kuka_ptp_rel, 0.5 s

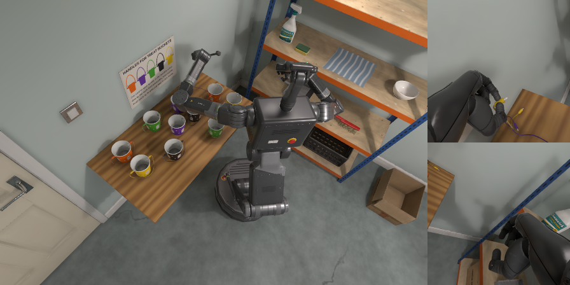R joints 39 45 -27 127 46 -77 25, 469 -172 1003, 23 11 -97, 87 41 26, 11, tips 18 28 106, 18 65 108, 7 43 74, -10 40 66, -21 39 60. L joints 67 57 -53 95 47 -68 47, 602 357 1025, 21 -3 -98, -95 -22 -20, 0, tips 18 -36 106, 19 -54 108, 7 -45 63, -10 -43 56, -22 -42 51. Torso joints 301. Base. Camera -697 489 2143, 51 -11 -85, -11 -99 7

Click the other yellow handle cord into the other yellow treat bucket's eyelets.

R: GRIP(11.4)
L: PTP_REL {A1 0.80, A2 2.15, A3 1.67, A4 0.69, A5 7.57, A6 4.38, A7 -10.67}
L: GRIP(0.2)
